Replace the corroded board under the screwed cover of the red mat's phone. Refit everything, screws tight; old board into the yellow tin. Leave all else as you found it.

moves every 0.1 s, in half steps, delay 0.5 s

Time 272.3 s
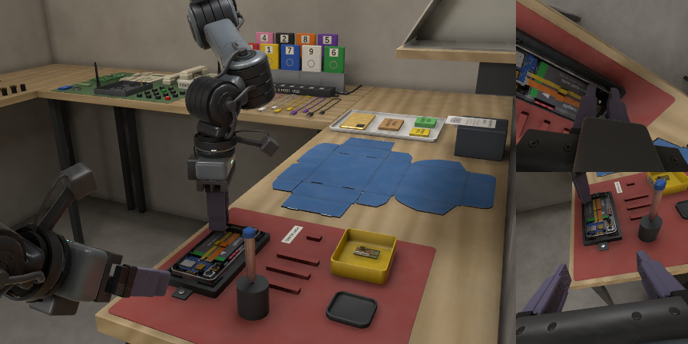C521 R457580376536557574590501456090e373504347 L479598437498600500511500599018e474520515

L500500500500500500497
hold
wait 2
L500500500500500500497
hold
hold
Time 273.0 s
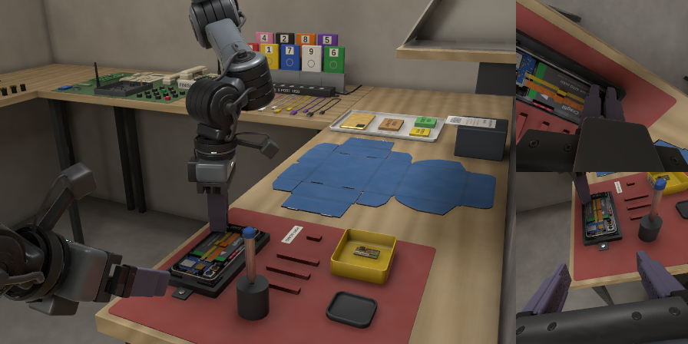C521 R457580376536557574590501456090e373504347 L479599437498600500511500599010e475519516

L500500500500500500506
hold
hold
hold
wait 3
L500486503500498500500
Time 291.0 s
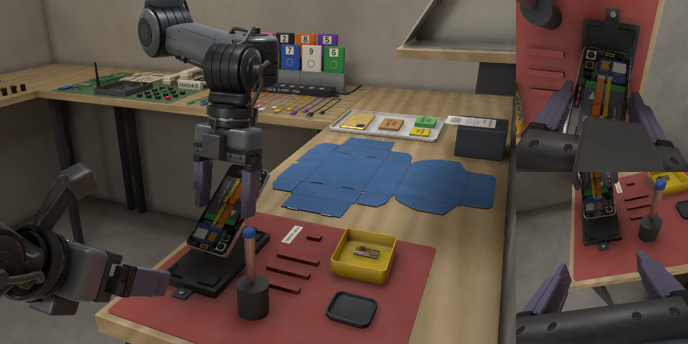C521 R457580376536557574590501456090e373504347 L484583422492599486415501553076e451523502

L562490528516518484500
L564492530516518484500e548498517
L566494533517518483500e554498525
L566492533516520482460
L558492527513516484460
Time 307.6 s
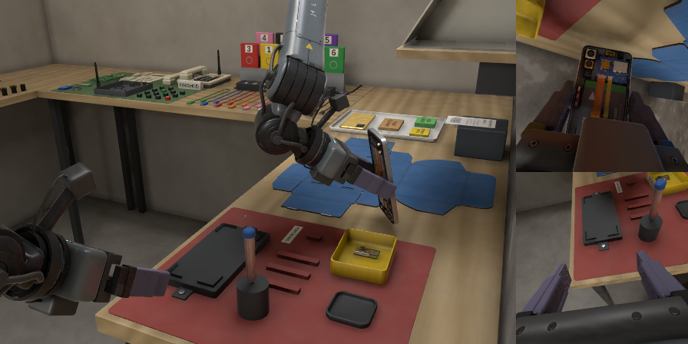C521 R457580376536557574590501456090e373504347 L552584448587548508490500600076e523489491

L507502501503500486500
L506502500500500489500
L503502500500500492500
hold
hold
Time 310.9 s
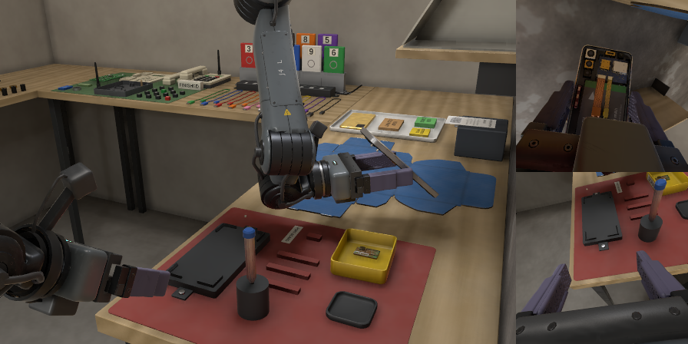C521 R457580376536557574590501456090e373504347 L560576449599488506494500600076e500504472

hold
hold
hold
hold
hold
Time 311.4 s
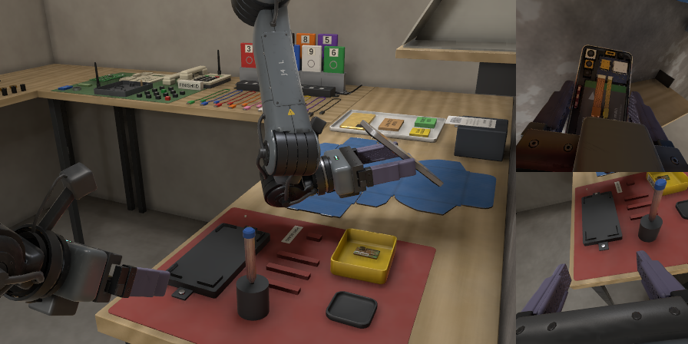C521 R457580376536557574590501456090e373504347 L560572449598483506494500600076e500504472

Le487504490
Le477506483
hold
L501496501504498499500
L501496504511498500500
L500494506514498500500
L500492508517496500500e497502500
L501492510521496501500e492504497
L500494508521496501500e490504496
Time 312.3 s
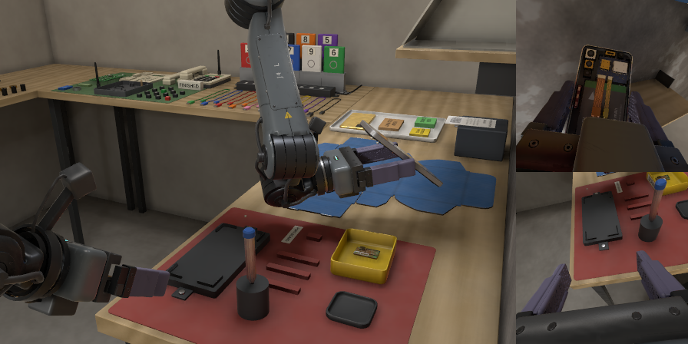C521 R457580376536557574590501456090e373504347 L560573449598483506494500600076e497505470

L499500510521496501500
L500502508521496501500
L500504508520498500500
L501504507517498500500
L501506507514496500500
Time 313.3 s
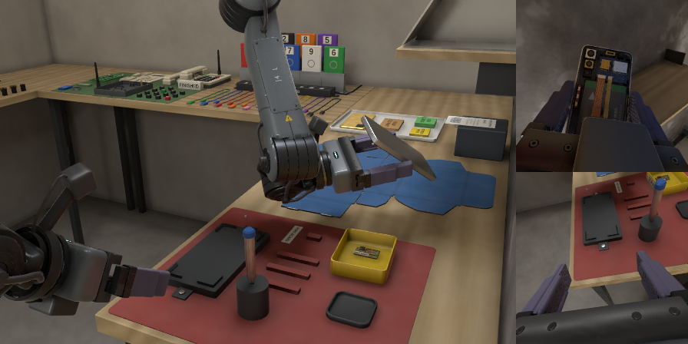C521 R457580376536557574590501456090e373504347 L560572453598483506489466593076e494506470

hold
hold
hold
hold
hold
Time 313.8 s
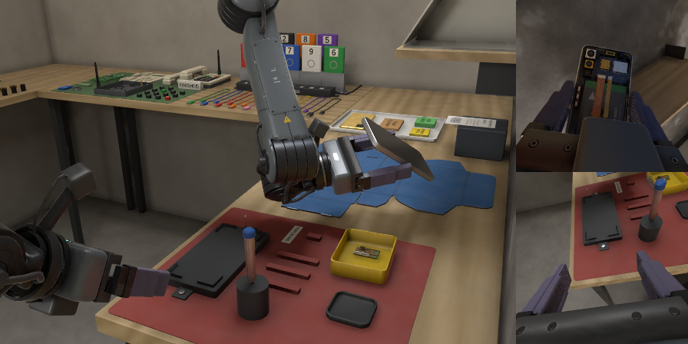C521 R457580376536557574590501456090e373504347 L560572454598483506487460591076e493507470

L500500497496500499500
L500500494490502499500
L500494492486504500500
L500500500500500500500
hold
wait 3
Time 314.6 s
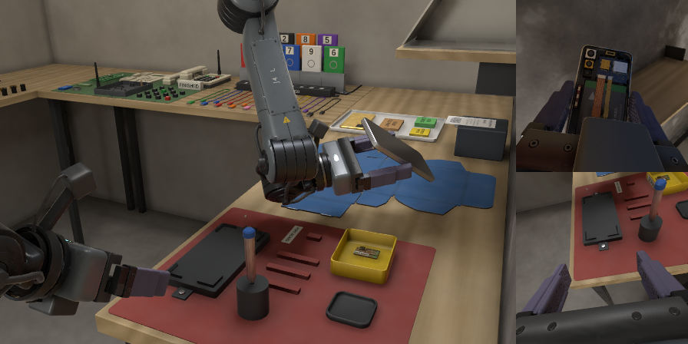C521 R457580376536557574590501456090e373504347 L560572453598483506488463592076e493507470

hold
L500498500500500503500
L499500501499500507500
L497514500497500511500
L496528499496500516500e525490511
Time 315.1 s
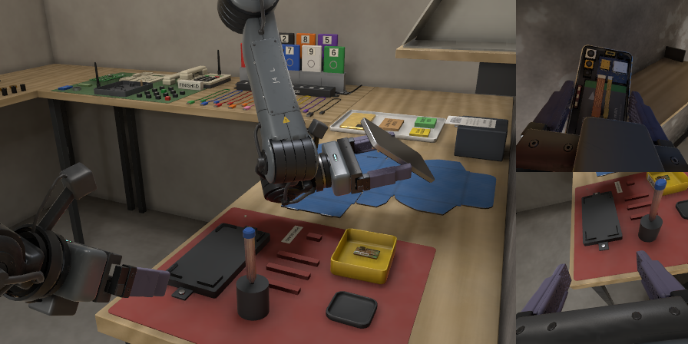C521 R457580376536557574590501456090e373504347 L560573453598483506488463592076e493507470

L493536496493500518500e531488514
L493538496489500520500e527486510
L492534494486500520500
L492530492483500520500
L493520490479498518500
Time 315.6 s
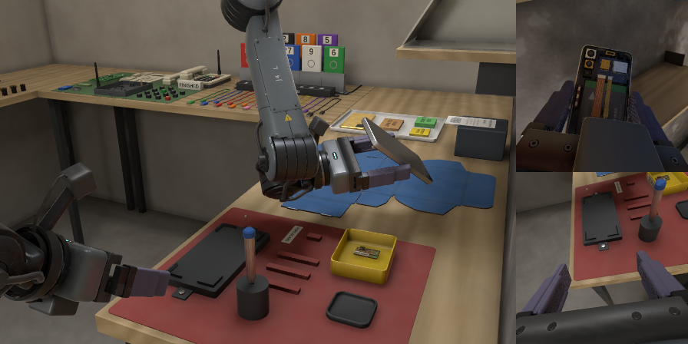C521 R457580376536557574590501456090e373504347 L560574453599488506490463593076e495506471

L493512490477498517500
L494504489477498514500
L496498490477496511500
L497494492480496508500
L497494494484496507500
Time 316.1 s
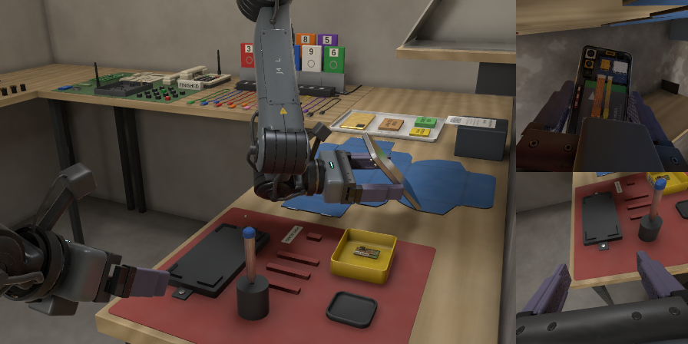C521 R457580376536557574590501455090e373504347 L557584452600507506496473596076e502502473

L499496496487498504500
L500496497493498501500
L501498499497500500500
hold
L500500500500500500500
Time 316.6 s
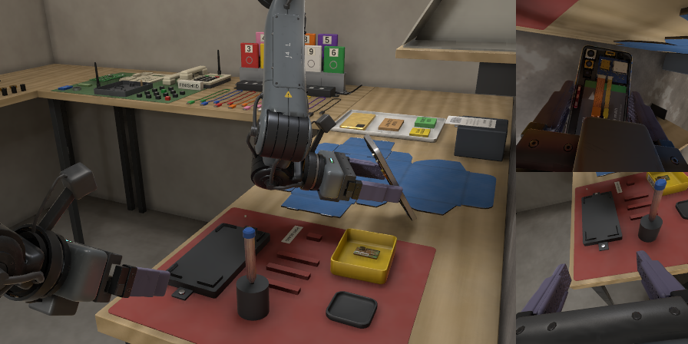C521 R457580376536557574590501456090e373504347 L556585449597521506495494600076e509498475

hold
hold
L500498497493498499500
L501496493484496499500
L501494490476494499500
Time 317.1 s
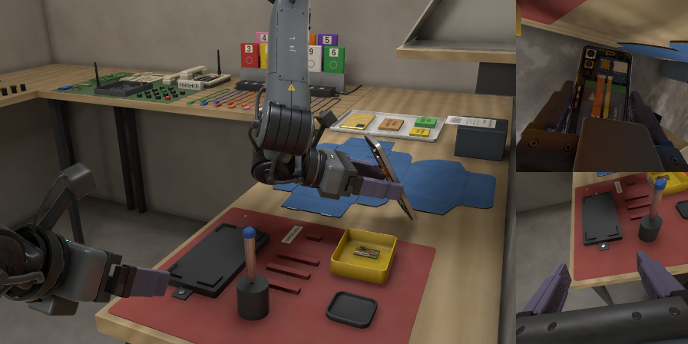C521 R457580376536557574590501456090e373504347 L556584448597524506494500600076e511496476

L503490489470492499500
L504490487467492499500
L506492489466492497500
L504494490466492497500
L503496489466492497500
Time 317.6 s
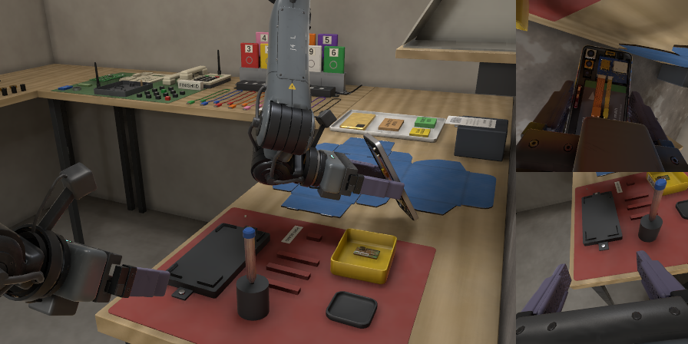C521 R457580376536557574590501456090e373504347 L555584447597524506492508599076e512496476

L503496489466492497500
L503498492466492497500
L504498493465492499500
L504500493465492499500
L506502494469492497500
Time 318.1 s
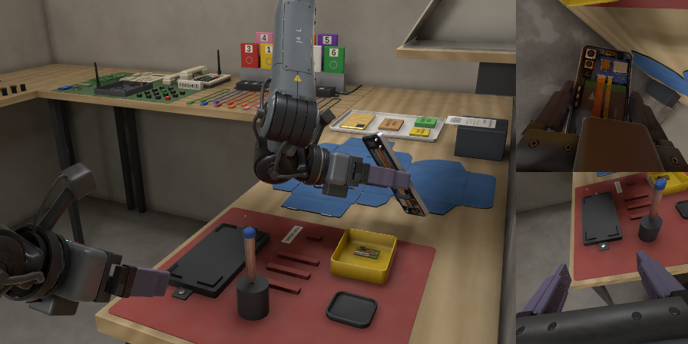C521 R457580376536557574590501456090e373504347 L556582444597524506484539591076e514494478

L504502496470492499500
L503504497473494499500
L504504499475494497500
L501504499479494499500
L501504499483496500500
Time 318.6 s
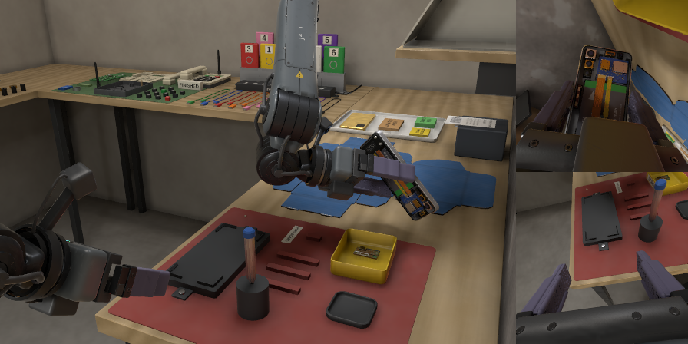C521 R457580376536557574590501456090e373504347 L558582442597524506479567571076e516493479

L501502499489498500500
hold
hold
hold
hold
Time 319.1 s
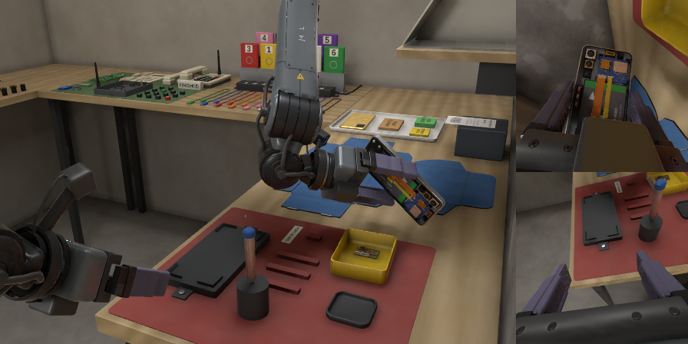C521 R457580376536557574590501456090e373504347 L558583441597524506476582553076e516493479

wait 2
L501500501501500496500
L501500501501500490500
L500504500501500487500
L501504499501500484500
L500494500501500482500
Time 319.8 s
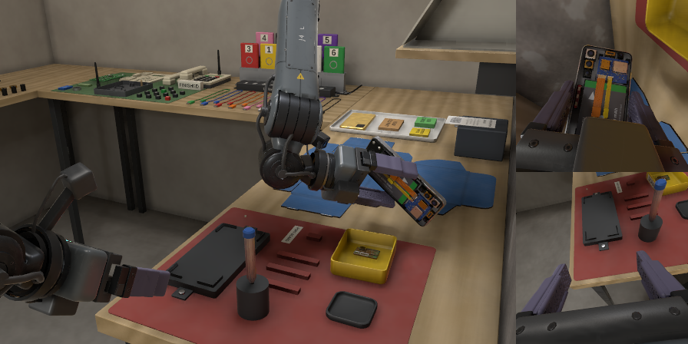C521 R457580376536557574590501456090e373504347 L558583441597524506476584548076e516493479

L500484500500500480500
L503474500501500479500
L501466499501500479500
L500460500501500482500
L501458501501500482500
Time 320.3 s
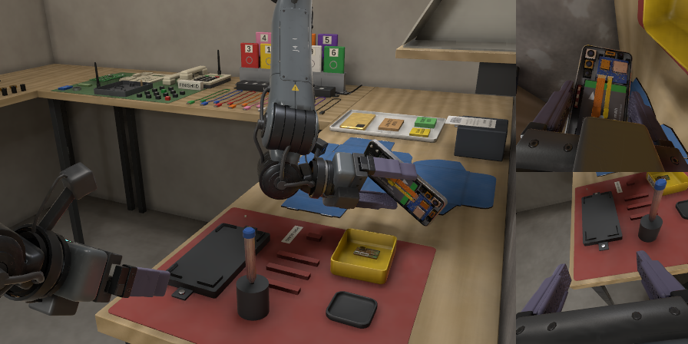C521 R457580376536557574590501456090e373504347 L559584441599515506484586549076e511497476

L501460501501500482500
L500466500501500484500
L500472500500500489500
L501478499500500492500
L501488499
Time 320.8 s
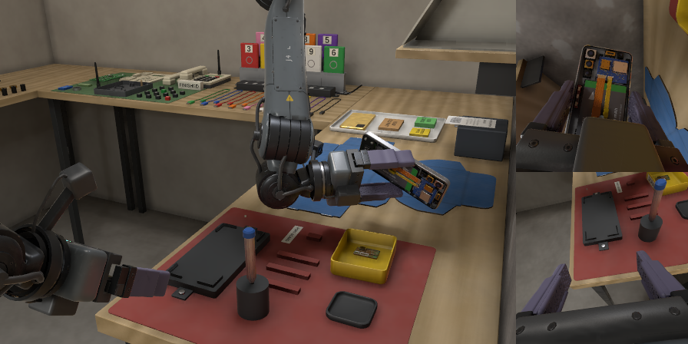C521 R457580376536557574590501456090e373504347 L559576441600496506500587550076e509498475

L500496500500500497500
hold
hold
hold
hold
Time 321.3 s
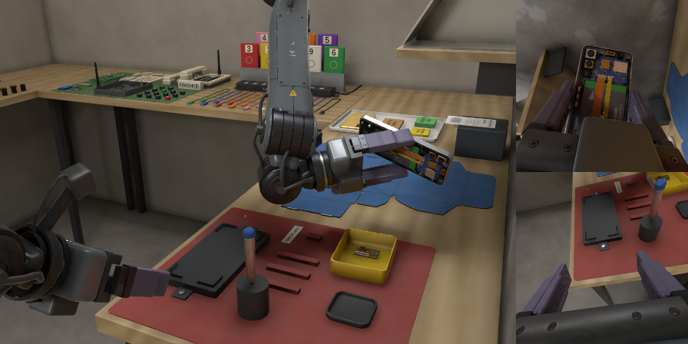C521 R457580376536557574590501456090e373504347 L559568441599484506511586550076e510497476

hold
L500498500506500500500
L500498500510498501500
L501498501514496500500
L503498503520496500500
L503498503525496503500
L503498503530496501500
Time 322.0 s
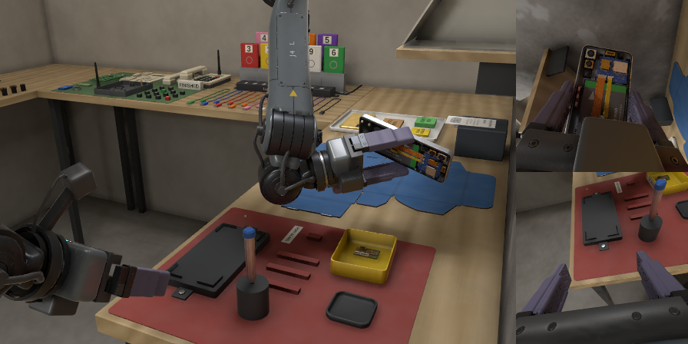C521 R457580376536557574590501456090e373504347 L559567441598482506512585551076e510497476

L504502504531494500500
L501510504530494501500
L500512506530494501500
L501512507531494503500e479514490
L501512507528496503500e479514490
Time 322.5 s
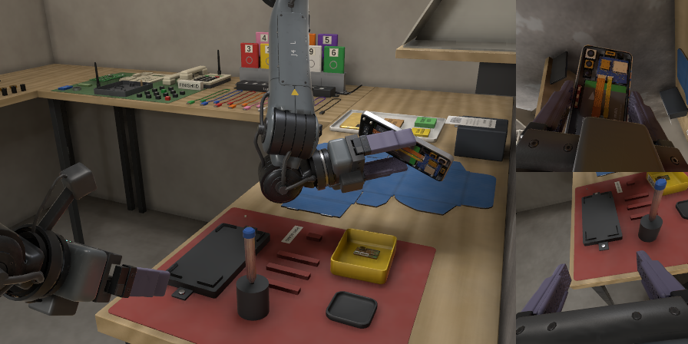C521 R457580376536557574590501456090e373504347 L559567442598483506509576564076e510497476

L501512507527496501500e483510492
L501510507523496500500
L501504504518496501500
L501502504513496501500
L501502504508498500500
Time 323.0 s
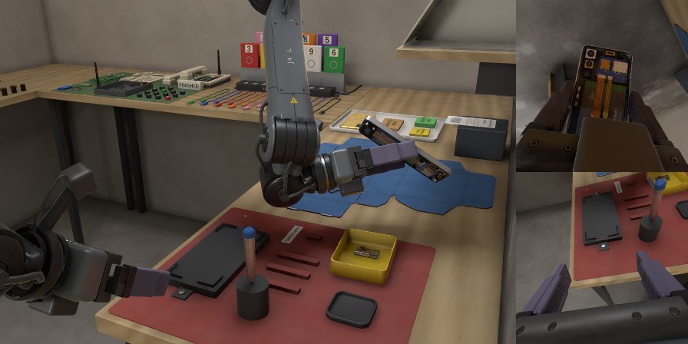C521 R457580376536557574590501456090e373504347 L560569444598483506504551586076e506500474

L500502500506500500500
hold
L500500500
hold
hold
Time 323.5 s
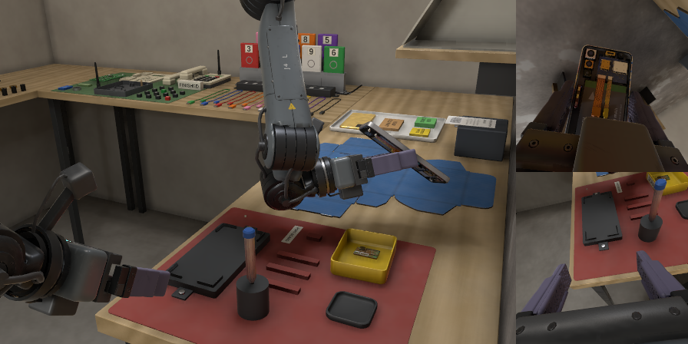C521 R457580376536557574590501456090e373504347 L560571445598483507500535594076e503502473

hold
hold
hold
Le490504493
Le482508487
L500500500503500500500
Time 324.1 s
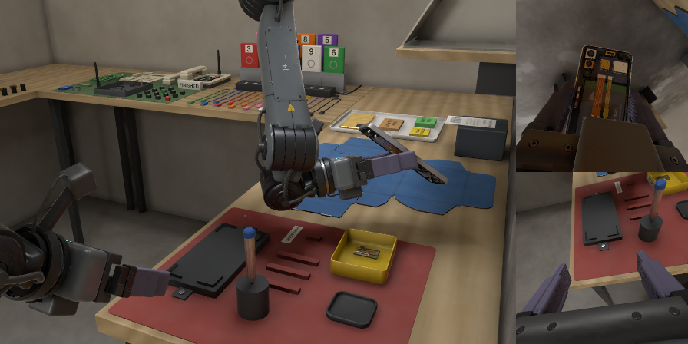C521 R457580376536557574590501456090e373504347 L560572445598483506500534594076e502502473

L501498501506498500500
L501502504511498503500
L500508506517498506500
L499512507520496506500
L499510507523496506500
L499506507520498506500
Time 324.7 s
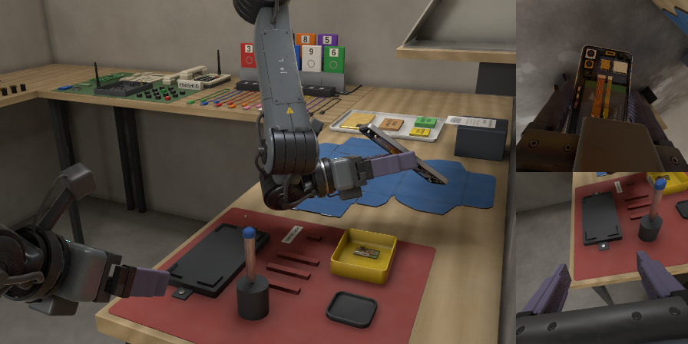C521 R457580376536557574590501456090e373504347 L560572445598483506500534594076e500503471

L501504507516498504500
L489502503510498501500
L465500499e486510503
L486500500
L549500504501500499500
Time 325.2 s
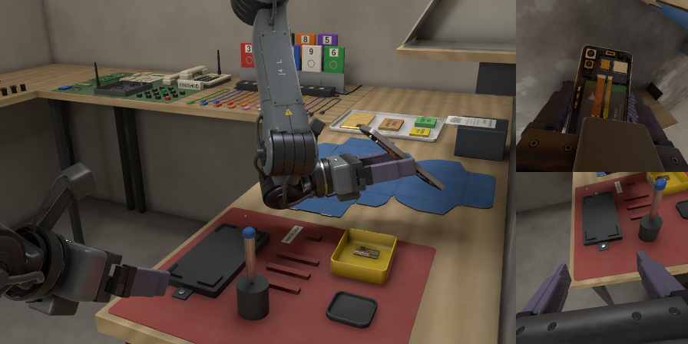C521 R457580376536557574590501456090e373504347 L560574447599486506496517598076e499504471

L551496503
L475496497
L455504497
L525502503
L545494503
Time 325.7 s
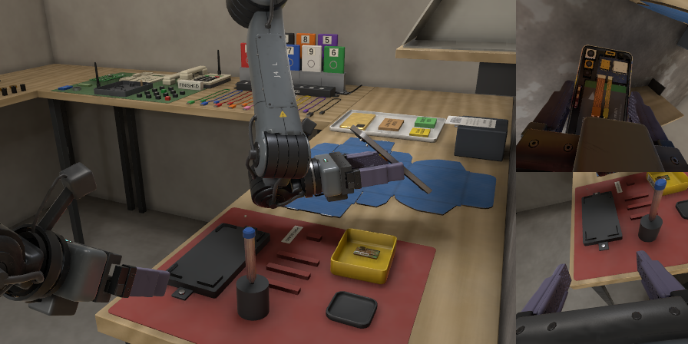C521 R457580376536557574590501456090e373504347 L556575448599488506495509599076e498505471

L477494497
L455504497
L523504503
L558496504
L513494499
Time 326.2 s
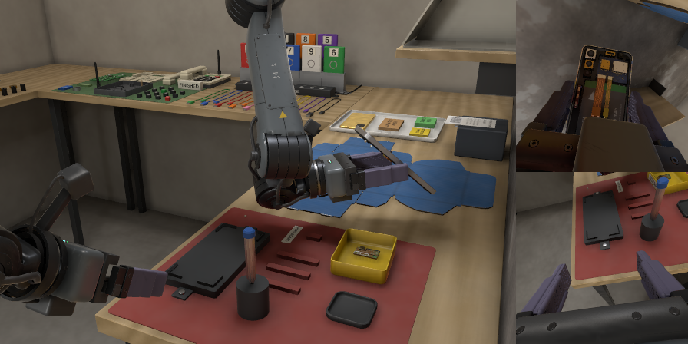C521 R456581376536557574590501456090e373504347 L560575448599488506495508600076e498504470

L467502496e492506500
hold
L497498500
hold
hold
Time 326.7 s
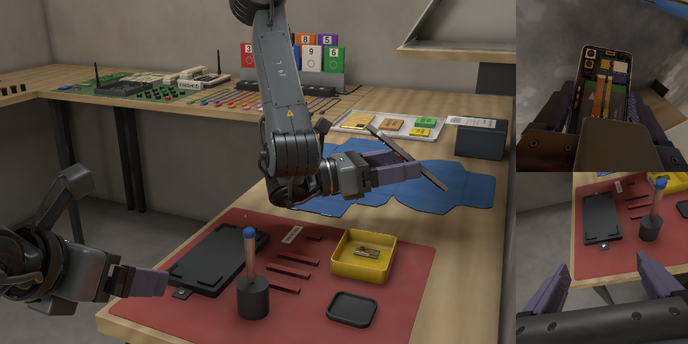C521 R457580376536557574590500455090e373504347 L564574448599487506495509600076e499503470

hold
hold
hold
L499522499501502507500
L496542499503504517500
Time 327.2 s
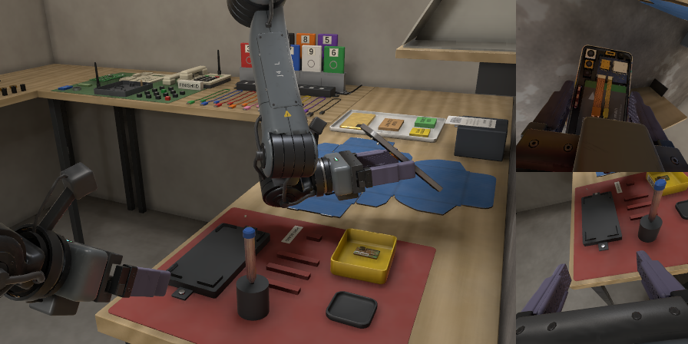C521 R457580376536557574590501456090e373504347 L560574448599487506495509600076e498504470

L492546500503502523500
L492538503503500525500
L490522504506500528500
L489508503507500533500
L487498501507502533500e572458533
L484492501506502534500e575454544
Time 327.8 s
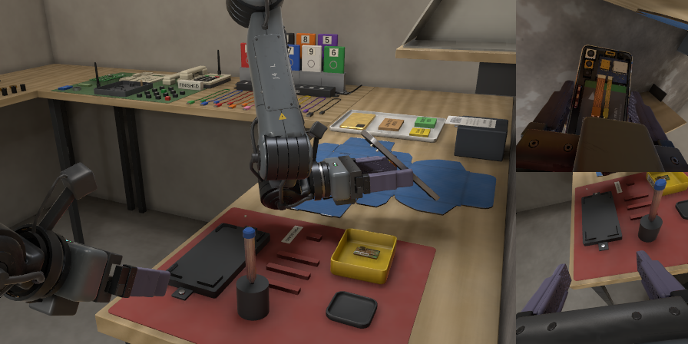C521 R457580376536557574590501456090e373504347 L559579448600493504496507600076e497504469

L484490501501500535500e568450540
L484492499499500535500e559448534
L483492497499500535500
L482494499499500535500
L476496499500500537500
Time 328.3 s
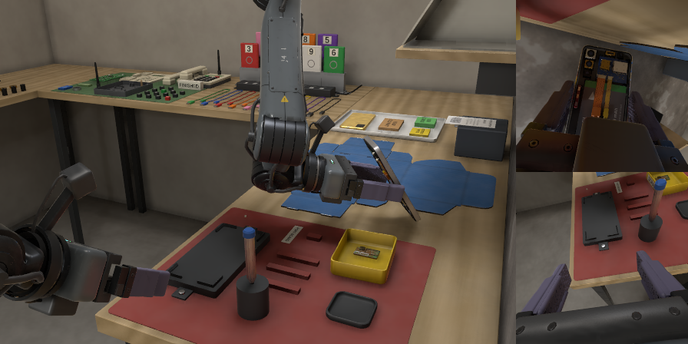C521 R457580376536557574590501455090e373504347 L556585448598522504496501600076e509497474

L470498501501500535500e534456523
L466496500503500534500e527468533
L463496503507502533500e523472528
L460496503508506531500
L458496503510510527500
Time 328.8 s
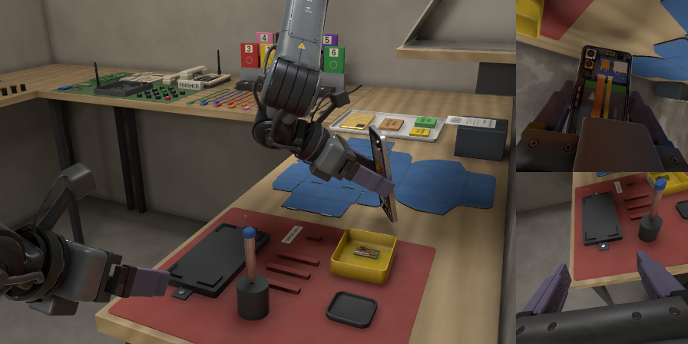C521 R457580376536557574590501455090e373504347 L551583448584553503496499600076e525483482

L456498504511512525500
L458500506510514524500
L460500508511516520500
L462500510513518516500e501500507
L466498508514522514500e500506514
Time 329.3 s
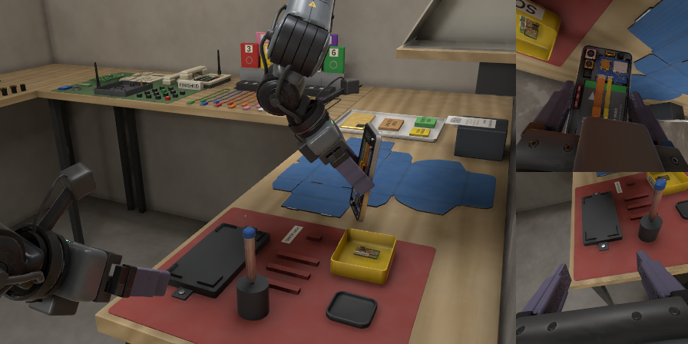C521 R457580376536557574590501456090e373504347 L541582449563578505500494600076e532474488

L472500511514524511500e501502510
L477500514514526508500
L482500513513528507500
L489500514514530506500e501498507
L494498514514530503500e500506517
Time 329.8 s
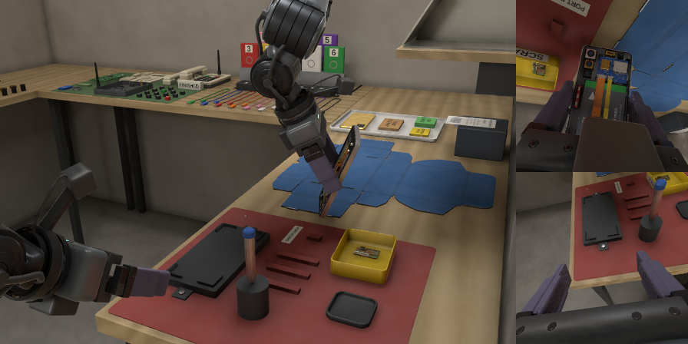C521 R457580376536557574590501456090e373504347 L530582450547588506514485598076e533471490

L500498514516532501500e499506516
L504500516516532499500e497508517
L507500516516532496500e499506507
L508500517517532494500e500500494
L511500514517532494500e497506503
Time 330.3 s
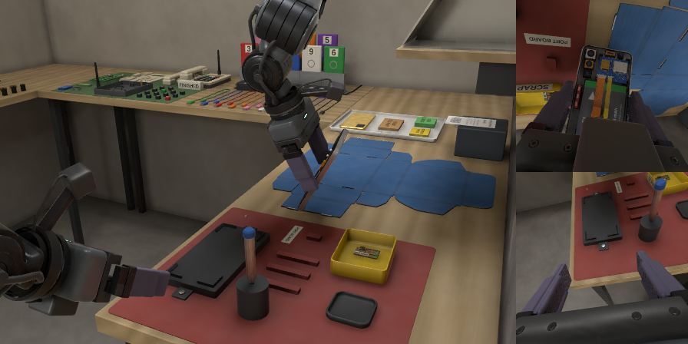C521 R457580376536557574590501456090e373504347 L523582453541591507540475588076e534470492

L510500513520530494500e496512504
L511502514520530492500
L514502511518530490500
L514504514521528490500
L514504511521526490500
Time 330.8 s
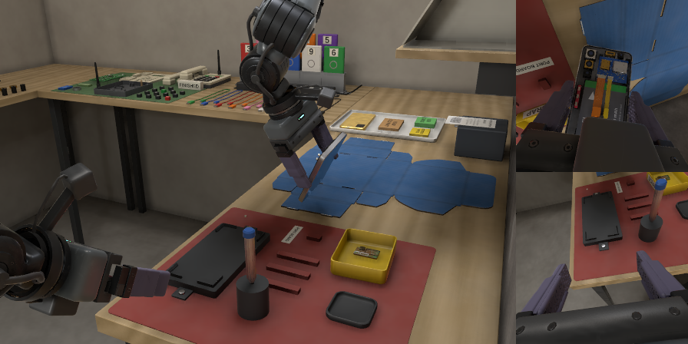C521 R457580376536557574590501456090e373504347 L524582458545589509566461564076e534471494

L513506510521526490500
L513506510521526490500e490516484
L514508508523524492500e487524496
L514508508523522492500
L513508507521522493500
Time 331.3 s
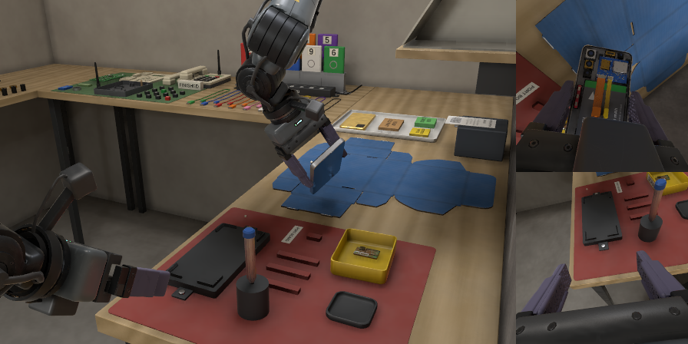C521 R457580376536557574590501456090e373504347 L528583462554583511577446534076e532474491

L510508504520520494500e490514490
L510506504516516496500e492516503
L506506503511510497500e494514506
L504502501504506499500
L500500500
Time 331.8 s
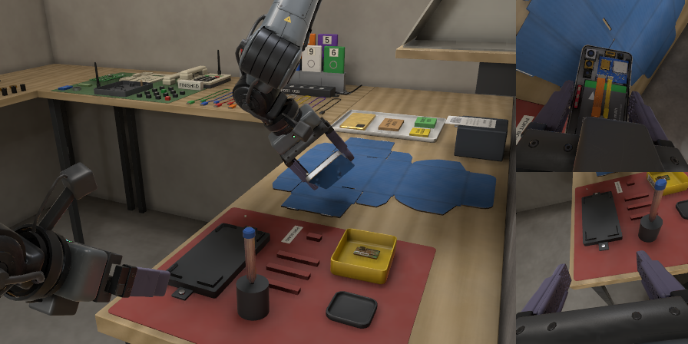C521 R457580376536557574590501456090e373504347 L532585465564576514576435502076e529478486

hold
hold
hold
hold
hold
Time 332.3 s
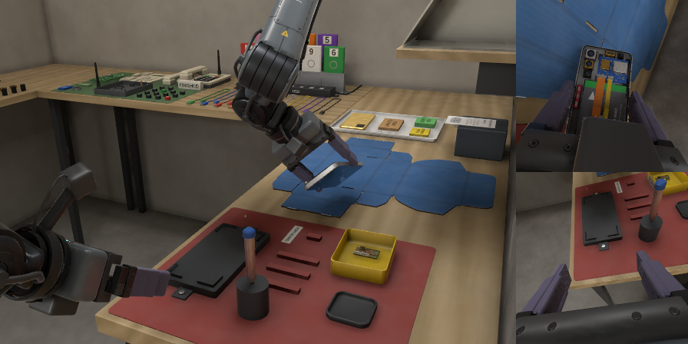C521 R457580376536557574590501456090e373504347 L534587466568572515573434484076e527482486

Le499508516
Le496522544
L499500501e491530562
Le486530565
Le486524562
Le486520557
Le487514552
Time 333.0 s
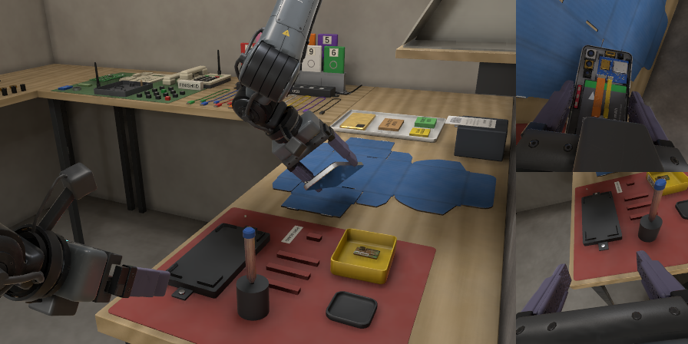C521 R457580376536557574590501456090e373504347 L534587465568572514573434484076e527482487

Le489510548
Le490506541
Le491502537
Le494498531
L500498500499498496500
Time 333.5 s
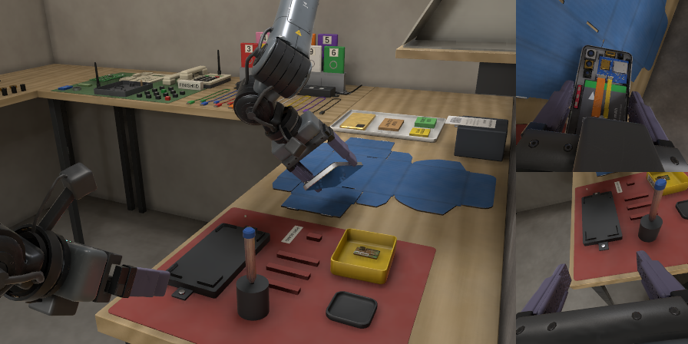C521 R457580376536557574590501456090e373504347 L533587466568572515573434484076e523490504

L501498499499498490500
L503500497499496487500
L503500500497494483500
L503500500499494479500
L504502501499496476500
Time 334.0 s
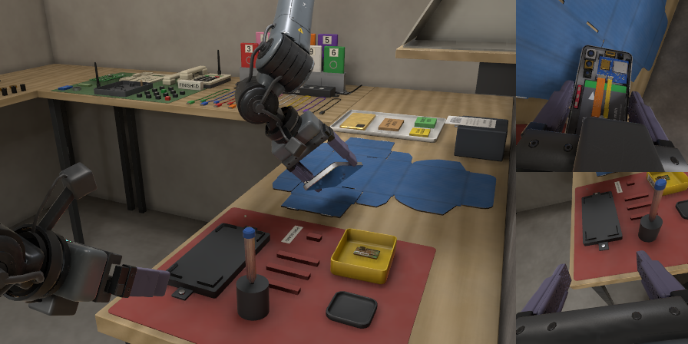C521 R457580376536557574590501456090e373504347 L534587466569571515573433484076e521491515

L504502499497496477500
L506502500497496477500
L504502501499496476500
L503502500499496476500
L504502499496496479500
